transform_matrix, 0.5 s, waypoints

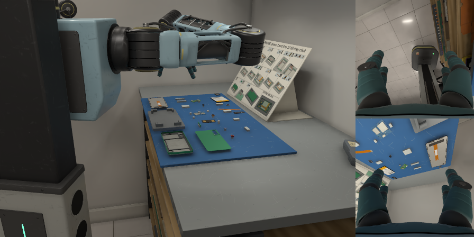R 512 -237 174, 55 2 -83, 3 100 4, 112, tips 19 -66 131, 19 66 131, -19 66 131, -19 -66 131. L 475 170 186, 0 0 -100, 0 -100 0, 112, tips 19 66 131, 19 -66 131, -19 -66 131, -19 66 131. Base. Camera -664 -434 401, 93 16 -33, 16 -99 -1
right matrix: -0.834 0.026 0.551 0.512 0.043 0.999 0.019 -0.237 -0.550 0.039 -0.835 0.174; gripper: 0.112; thumb: 0.019 -0.066 0.131; index: 0.019 0.066 0.131; middle: -0.019 0.066 0.131; ring: -0.019 -0.066 0.131
left matrix: 1.000 0.001 -0.002 0.475 0.001 -1.000 0.000 0.170 -0.002 0.000 -1.000 0.186; gripper: 0.112; thumb: 0.019 0.066 0.131; index: 0.019 -0.066 0.131; middle: -0.019 -0.066 0.131; ring: -0.019 0.066 0.131
base: 0.000 0.000 0.000

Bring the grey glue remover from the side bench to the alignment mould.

right matrix: -0.864 0.002 0.503 0.502 0.000 1.000 -0.003 -0.241 -0.503 -0.003 -0.864 0.168
left matrix: 1.000 0.001 -0.003 0.475 0.001 -1.000 0.000 0.170 -0.003 0.000 -1.000 0.186
